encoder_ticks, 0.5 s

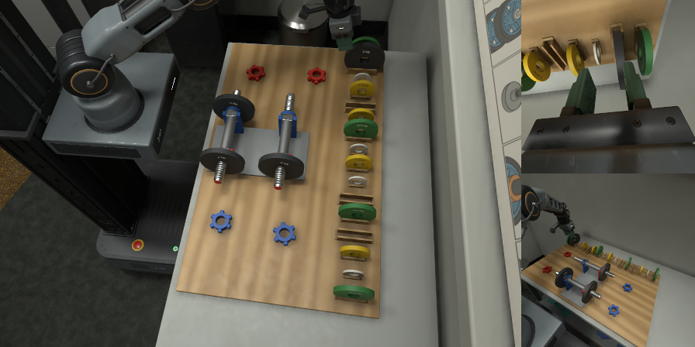R joints -27 59 57 -8 53 32, 646 269 157, 23 -1 -97, 3 100 0, 38. Torso joints 541. Base. Camera 575 -585 1006, -12 45 -89, 99 12 -7
1746,2723,2691,1955,2646,2417,38,541,0,0,2048

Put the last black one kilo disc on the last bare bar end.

1738,2856,2554,1870,2561,2482,38,541,0,0,2048
